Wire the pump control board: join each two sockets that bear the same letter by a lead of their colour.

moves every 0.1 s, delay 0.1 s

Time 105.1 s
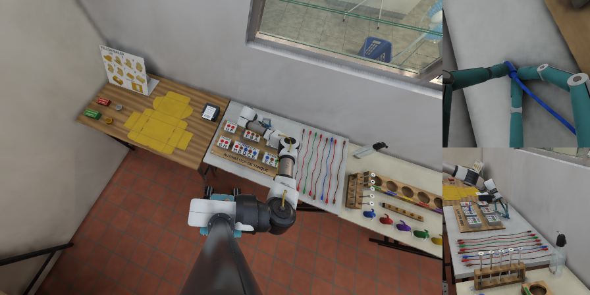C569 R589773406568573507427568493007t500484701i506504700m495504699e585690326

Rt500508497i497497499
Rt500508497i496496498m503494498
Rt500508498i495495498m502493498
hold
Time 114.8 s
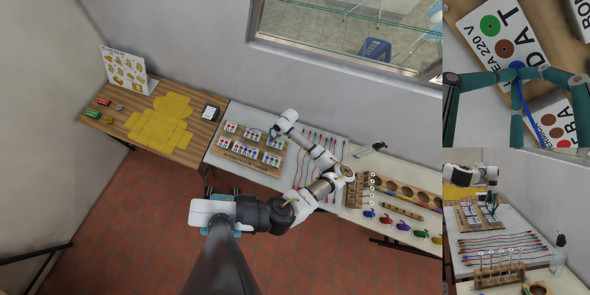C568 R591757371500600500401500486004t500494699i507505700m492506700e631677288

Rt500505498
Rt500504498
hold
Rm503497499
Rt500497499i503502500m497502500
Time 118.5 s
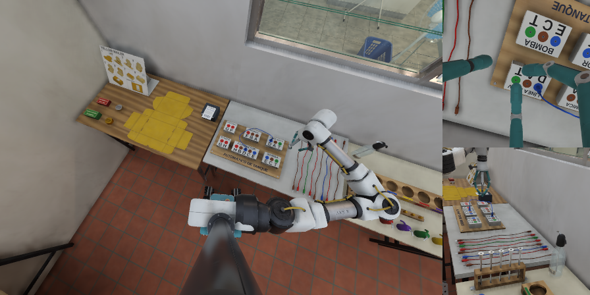C568 R605714336501600500418501558035t500460700i513507700m486508699e642654257

R534522441499539500500
R534525442499538500500e490474429
R532529444499538500500
R529534445499537500500
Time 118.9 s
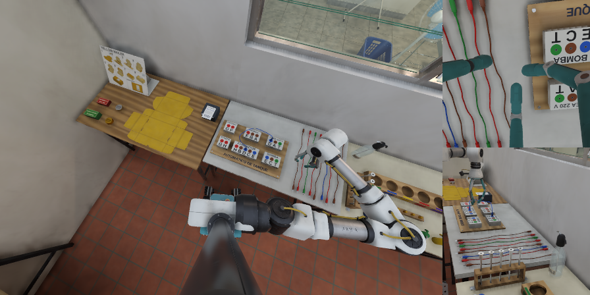C568 R617722317501600498451502587035t500460700i513507700m486508699e642646233

R524541448499537500500
R519547451499536500500
R511553457499536500500
R504557462499535499500e494493487
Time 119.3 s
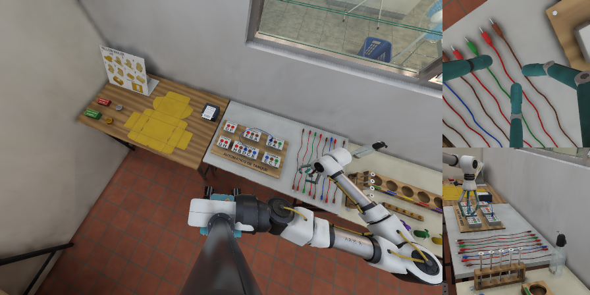C568 R625737301500600497491503600035t500460700i513507700m486508699e637638217

R497561471499531499500e500501500
R493561480500526500500e505507510
R493555488500517500500e508510517
R494545494e508513518
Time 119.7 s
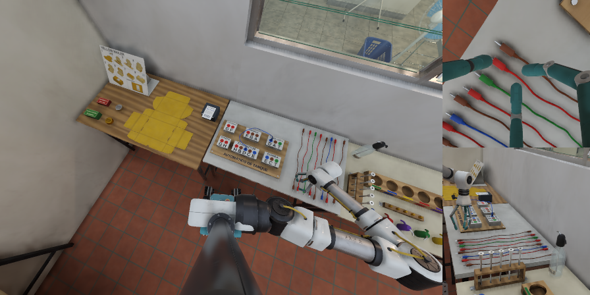C568 R625757292499600496526504597035t500460700i513507700m486508699e636637215

R496529497e506510514
hold
hold
hold
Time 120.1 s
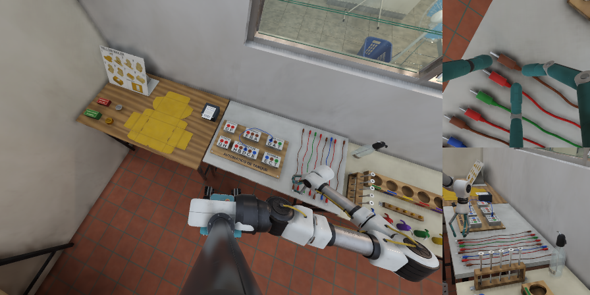C568 R624767291498600496530504595035t500460700i513507700m486508699e638640219

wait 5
R499498501
hold
hold
hold
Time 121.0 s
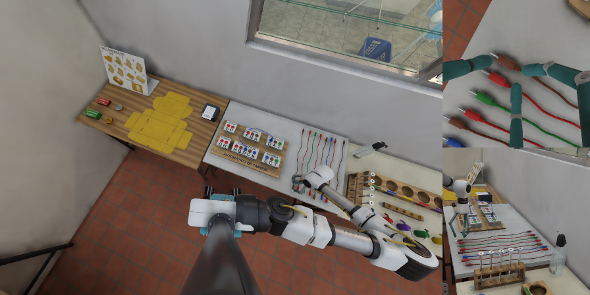C568 R624767291498600496530504595035t500460700i513507700m486508699e638640219

hold
R498504498500501500500
R498510497500502499500
R498515497
R499515497500502499500
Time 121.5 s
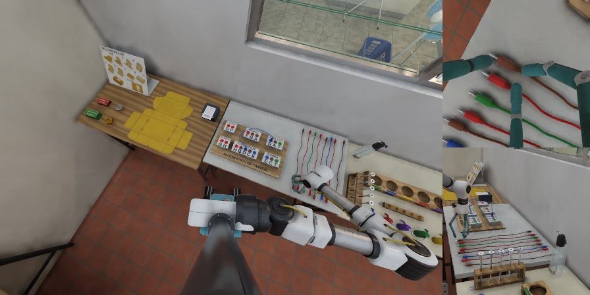C568 R624768291498600496531504595035t500460700i513507700m486508699e638641220

R499513498
R498510499
R498506499
hold
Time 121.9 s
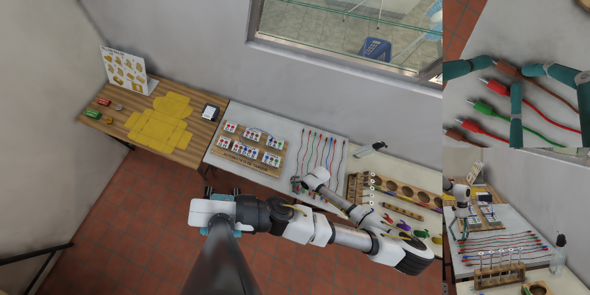C568 R624773290499600496533504594035t500459699i513507700m486508699e639642223

R499500500t500501500
Rt500502500
Rt500503500
hold
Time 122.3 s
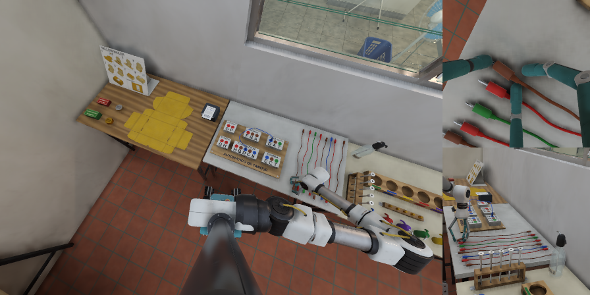C568 R624774290499600496533504594035t500459700i513507700m486508699e640643223

hold
Rt500500499
Rt500498500
Rt500497500
R499500499t500496501
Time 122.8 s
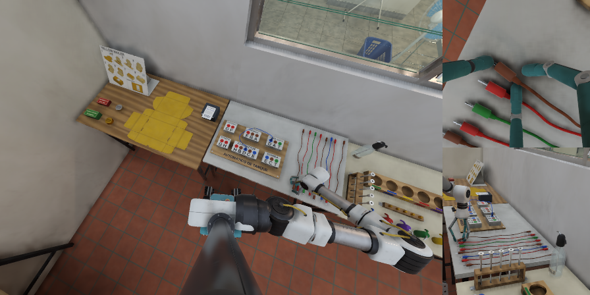C568 R624774290499600496533504594034t500461699i513507699m486508699e640643223

Rt500498501i501501500
Rt500501500
Ri501502501
Rt500504499m500499501
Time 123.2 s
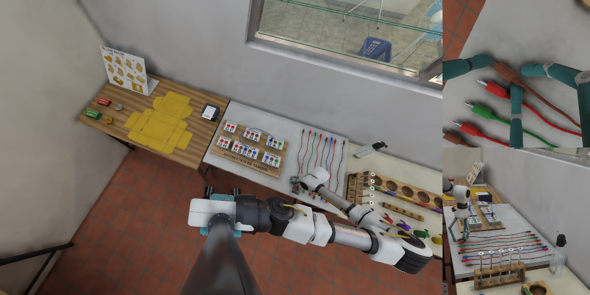C568 R624774290499600496533504594036t500458700i513507699m487508699e640643223

Rt500504499i501503501
Rt500504499m501498501
Rt500502500i502503501
Rt500499501i502501501m500498500
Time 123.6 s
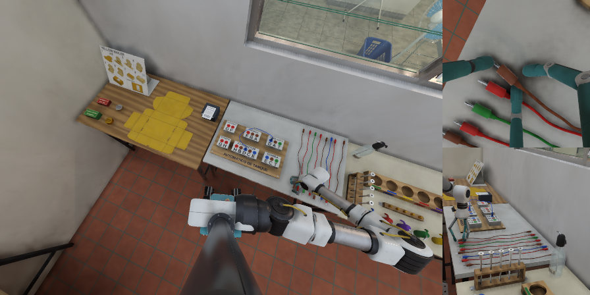C568 R624774290499600497533503594033t500462699i513509700m487508700e640643223

R499500499500501500500
R500500499500505500500
R502500498500510500500t500498500i500498500m499501500
R504500497500515500500i500497499m499503499
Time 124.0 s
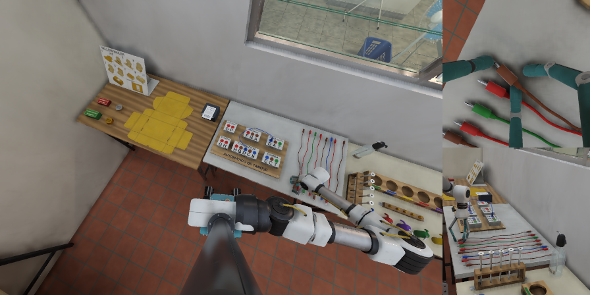C568 R624774290499600497534503594033t500461700i513509700m487506700e640642223

R505500496499519500500i499497499m498503499
R505500495499519500500i498498499m499501500
R505499496500518500500i498500500
R504499496500515500500i497503501m500498501
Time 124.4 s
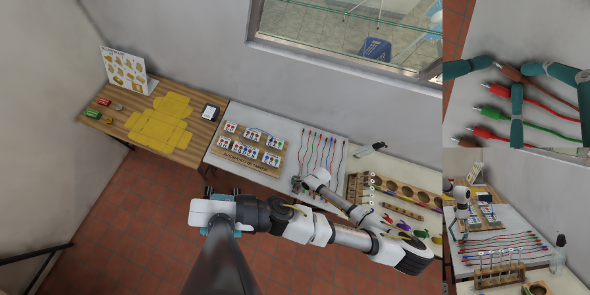C568 R625775289498600497551504586035t500459699i514505699m487509699e639642222

R503499497500512500500i497504501m500497501
R501499498500508500500i498505501m500496501
Ri501505501m499497501
Ri503504501m498499501
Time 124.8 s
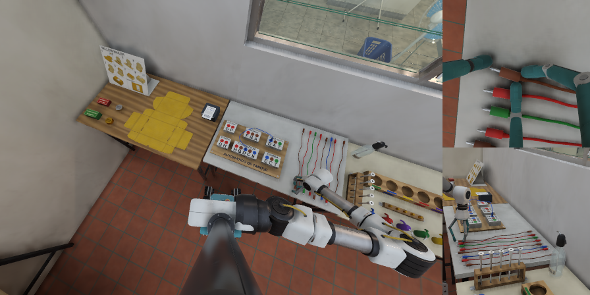C568 R627774289498600497563504578032t500459699i511508699m488506699e639642221

Ri506502502m496501501
hold
hold
hold
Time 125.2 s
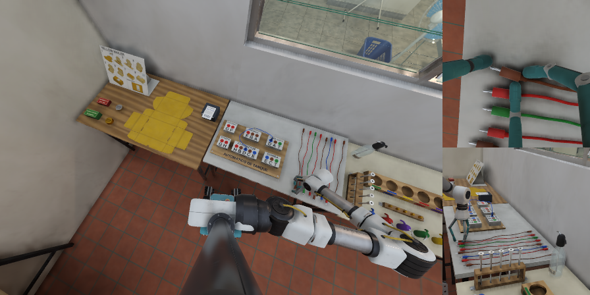C568 R627774288498600497564504577033t500459699i512510700m487506700e639641221

Ri503497500m499503500
Ri504496500m499505500
Ri504496500m499506500
Ri504497500m500505500
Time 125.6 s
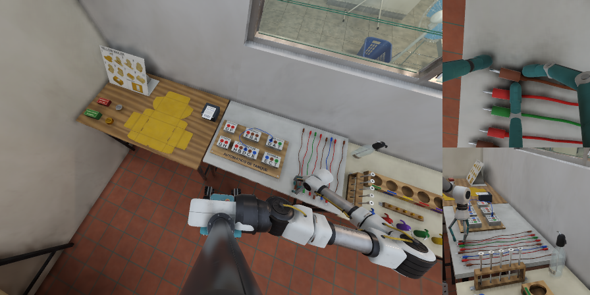C568 R627774288498600497564504577034t500459699i513507699m487508699e639641221

R498499500500501500500i503499500m499503500
R499497499500503500500i501502501m499500501
R500495499500504500500
R500492499i497503501m500496501
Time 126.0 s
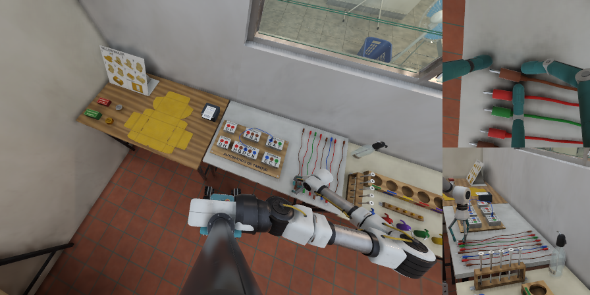C568 R627774288498600497565504576037t500459699i516505699m487511699e639641221

R499492499500502500500
R499493500e499502496
Ri500500499
Rm500500499
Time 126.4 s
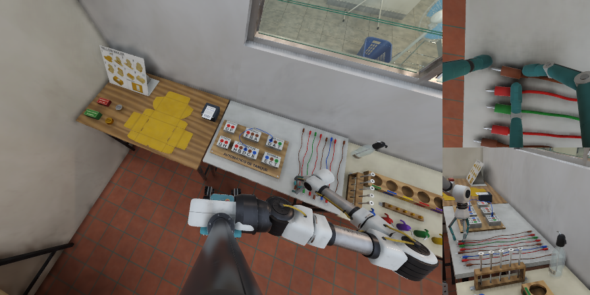C568 R627773288498600497567504574034t500459699i513508700m487508700e638641220

hold
hold
R499499501500492500500
R500499503500485500500
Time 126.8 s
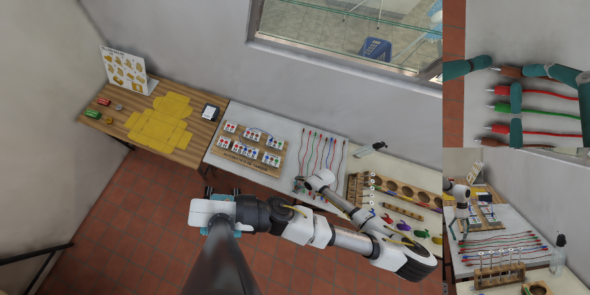C568 R627772288498600497567504574035t500459699i513508699m487507699e638641219

R500500504500479500500
R500501504500478500500
R500503503500482500500
R500505502500488500500
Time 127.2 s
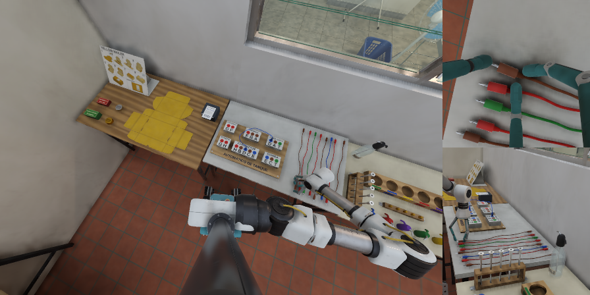C568 R627773289498600496549504587035t500459699i513508699m487507699e639641221

hold
Rt500501500
hold
Rt500502500
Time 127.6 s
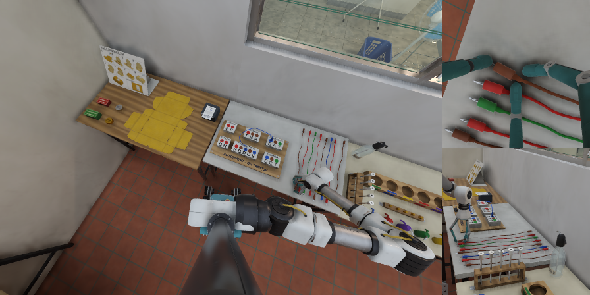C568 R628774290498600496543504590035t500460699i513508699m487507699e639642222

hold
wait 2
Rt500499500
R499499500
R499500500t500498500
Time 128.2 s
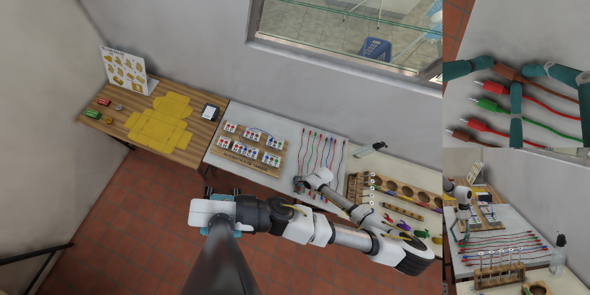C568 R628774290498600496543504590034t500461700i513508699m487507699e639642222

hold
Ri500500501
Rm500501501
Rt500501500i500499501
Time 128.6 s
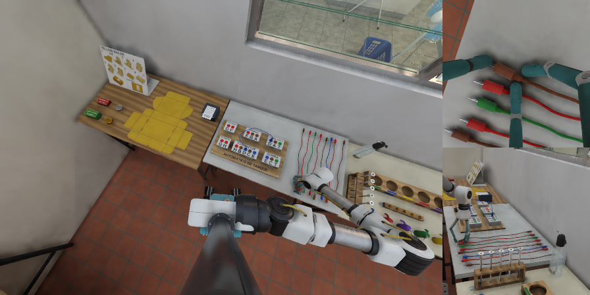C568 R628774290498600496543504590035t500459699i513508699m487507699e639642222

Rt500502500i501499501m500502501
Rt500503500
Rt500503500i502499501m500503501
hold
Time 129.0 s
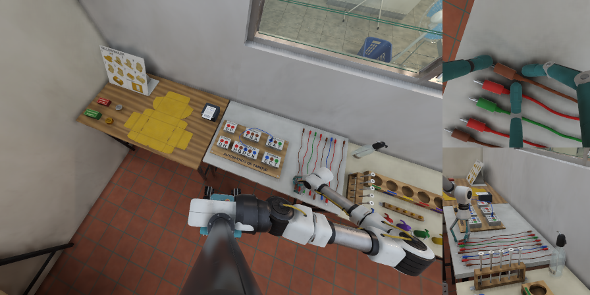C568 R628774290498600497543504590034t500460700i513508700m487507700e639642222

Rt500499500i503499501
Ri503500500m499502500
hold
hold
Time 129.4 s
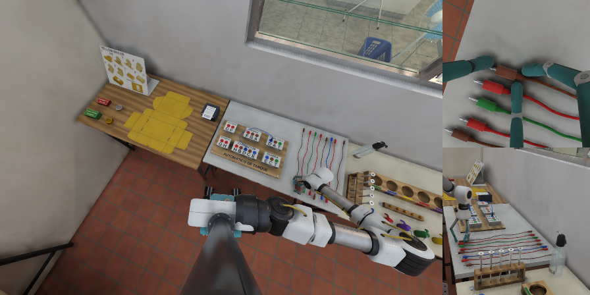C568 R628774290498600497543504590033t500461699i513507700m488508700e639642222

R497498500500496500500
R496496500500494500500t500499500i500500501m498499501
R497493500500494500500i499501501m498498501
R498492500
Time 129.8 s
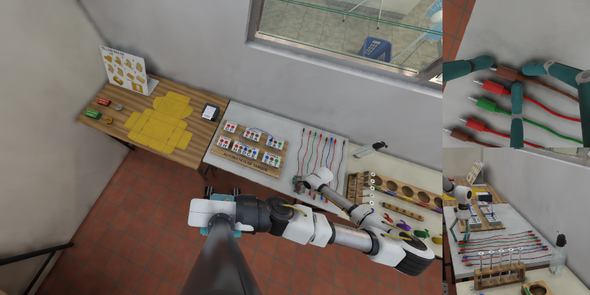C568 R627774290498600496540504592035t500460699i515507700m486509700e639642222

R499493500i499500500m501500500
hold
hold
R498498500
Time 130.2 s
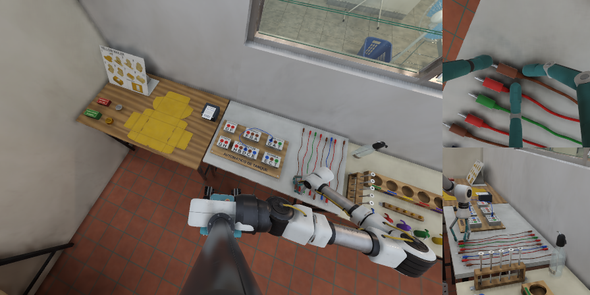C568 R627772290499600496537504593035t500460699i513508700m486507700e639641222

hold
hold
R499500501500494499500
R500502501500488499500
R500503501500487500500
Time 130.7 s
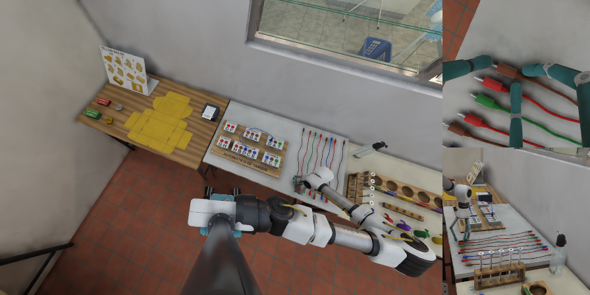C568 R627772290499600496534504594035t500460699i513508700m486508700e639641222

R500504501500490500500
hold
hold
Rt500501500
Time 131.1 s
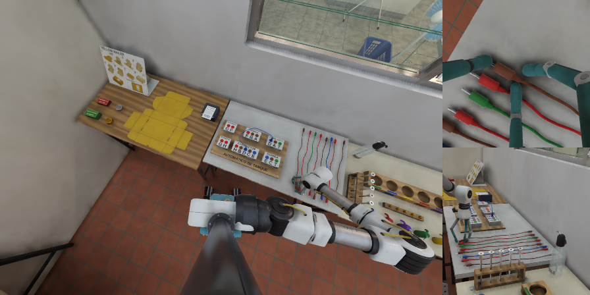C568 R627774291499600496524504597035t500460699i513508700m486508700e639642223

Ri500500499m500500499
hold
Rt500501500
hold
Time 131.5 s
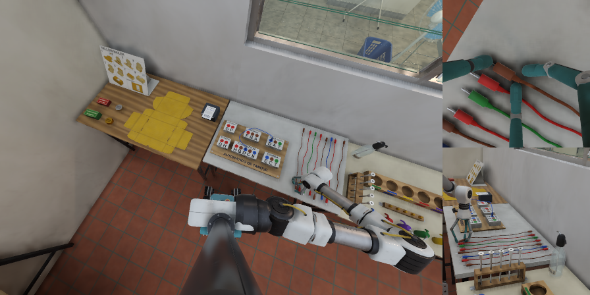C568 R628774291499600496524504597034t500460699i513508699m487507699e639642223

hold
Ri497498501m503499501
hold
Rt500499500m503498501
Ri497498500m503498500
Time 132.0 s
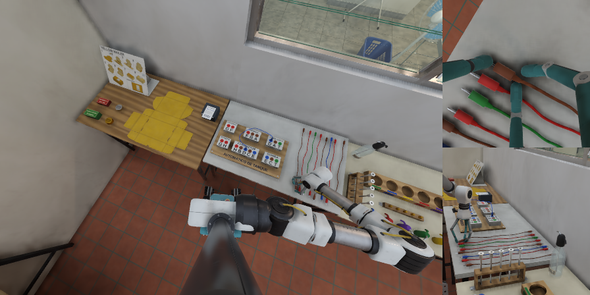C568 R628774291499600496524504597031t500460699i511507700m488507700e640642223

Ri497498501m503498500
Ri496497500m504498500
Ri495497499m504498499
Rt500501500i494496498
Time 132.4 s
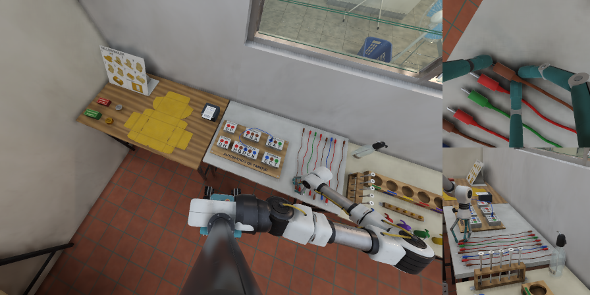C568 R628774291499600496524504597026t500459699i508504701m492505700e640642223

Ri498499499
Rt500502501i500501500
Ri501501500
Rt500501500
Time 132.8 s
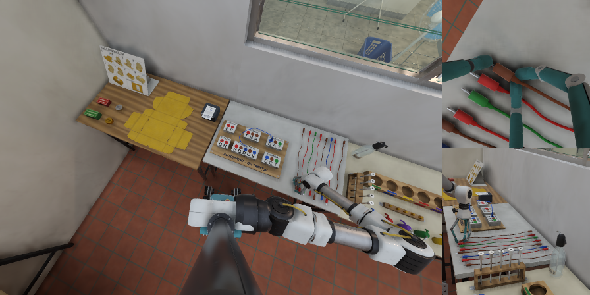C568 R628774291499600496524504597022t500460700i505503699m494503699e640642223

hold
Rt500499499
Rt500498499
Rt500498499
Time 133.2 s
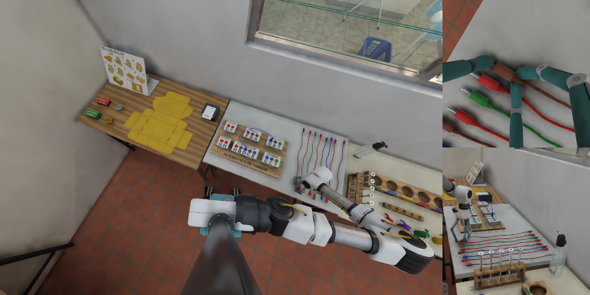C568 R628774291499600496524504597022t500461700i506503700m494504699e639642223

Rt500499500
Rt500501500
R499498500498500500500
R500498502491500502500
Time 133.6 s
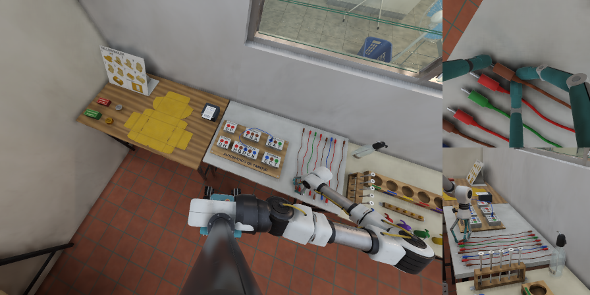C568 R628774291499600496524504597023t500459699i506503700m494503699e639642223

R501498504484500504500
R500498506478500506500
R499497506476500506500
R499497506476500506500
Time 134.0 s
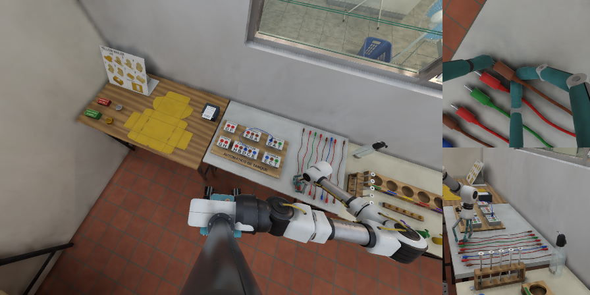C568 R628774291496598482524518595022t500460699i505503699m494503699e641646231

R499498505476500506500
R499499505476500506500
R499499505475500506500
R499499505475500506500
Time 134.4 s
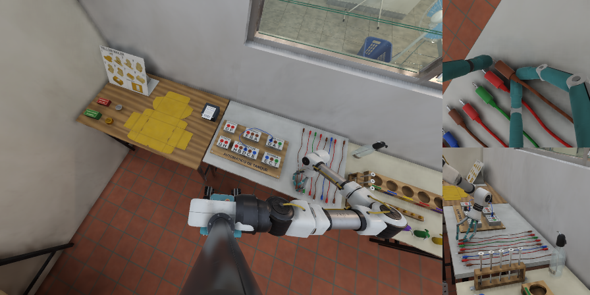C568 R628773290490589456521545587023t500460699i505503699m494503699e643656246

R499499504478500505500e493527550
R499499502485500503500e494517536
hold
hold
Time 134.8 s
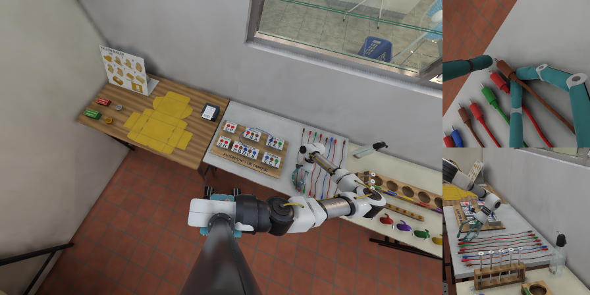C568 R627773290484575436518566573022t500460699i505503699m494503699e641665260

hold
R499498500500500500500
R499498500
hold
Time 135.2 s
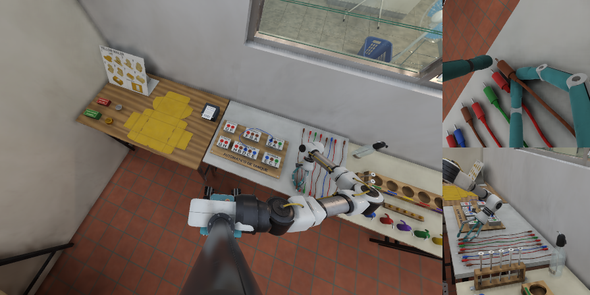C568 R628772290484573434518568571022t500460699i505503699m494503699e641665262

hold
Rt500502500
Rt500502501
Rt500502501
Rt500502501
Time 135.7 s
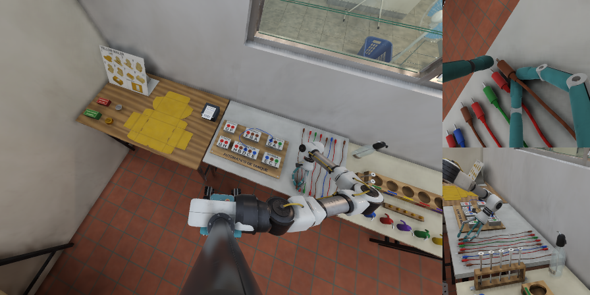C568 R628772290484573434518568571021t500462700i505503699m494503699e641665262

Rt500503501
Rt500503501
Rt500504501
Rt500505500
Rt500505500
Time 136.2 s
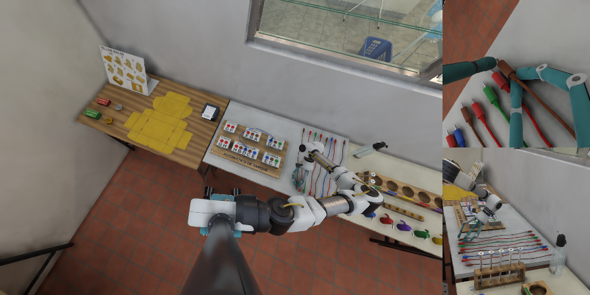C568 R628772290484573434518568571019t500466701i505503699m494503699e641665262

Rt500506500
Rt500505500
Rt500505500
Rt500506500
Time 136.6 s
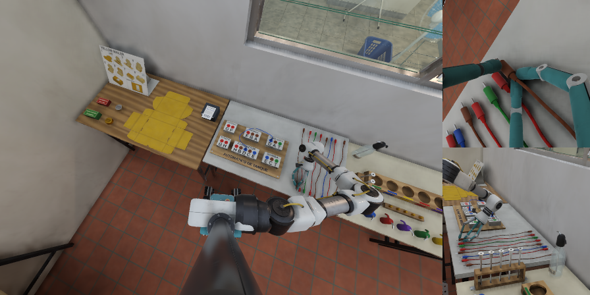C568 R628772290484573434518568571014t500473701i505503699m494503699e641665262

Rt500506499
Rt500506499
Rt500506499
Ri500499500m500499501
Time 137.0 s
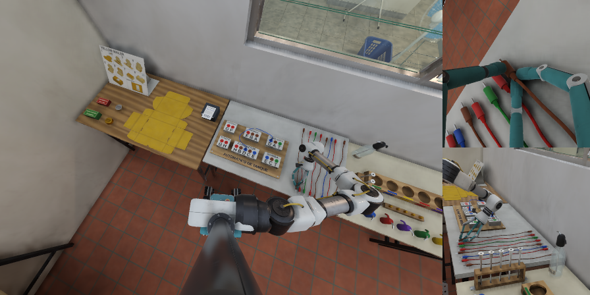C568 R628772290484573434518568571010t500479700i505504700m494504699e641665262

Rt500505500m500498501
Rt500505500i500497500m501497500
Rt500505499m502495498
Rt500507498i499496499
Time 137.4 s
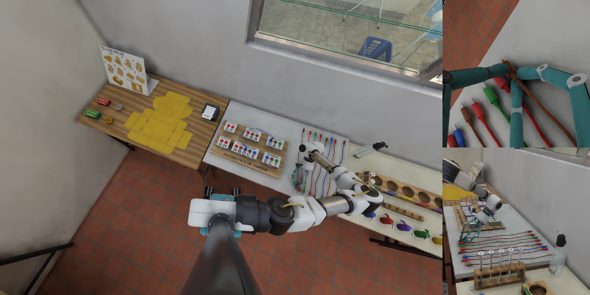C568 R628772290484573434518568571009t500483701i506504700m494504701e641665262

Rt500508497m501495498
hold
hold
hold
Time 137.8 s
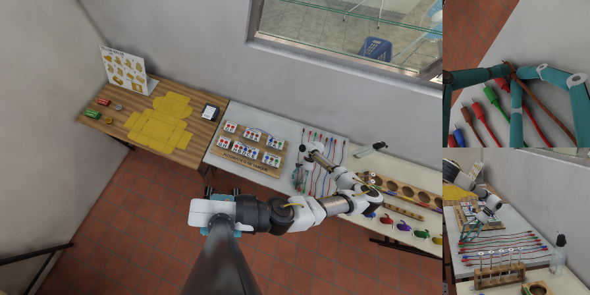C568 R628772290484573434518568571007t500484700i506503700m493504700e641665262

hold
hold
R499498498
hold
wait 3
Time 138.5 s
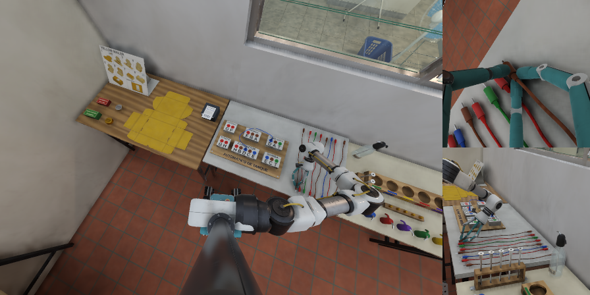C568 R628772290484573434518568571007t500485700i506503700m493504700e641665262

R499489499
R498479499
R498462499
R498452499
